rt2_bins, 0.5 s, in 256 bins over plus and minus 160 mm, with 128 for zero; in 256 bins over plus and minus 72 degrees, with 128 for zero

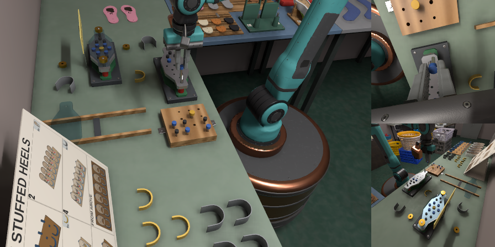R 459 71 925, -1 1 -100, 100 7 0, 14. Camera 650 865 1512, -19 -67 -72, -98 20 7

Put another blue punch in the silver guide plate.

0 142 47 118 128 128 128 230
